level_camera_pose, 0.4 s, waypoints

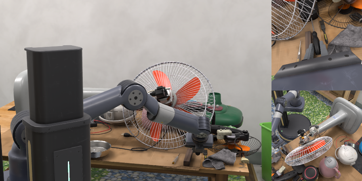R 280 632 1607, 8 71 70, 99 0 -11, 23. Camera 683, 0 22 98, 100 -1 0
R570658652508571570599500489023

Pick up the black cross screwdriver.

R561658640515571569598500479000
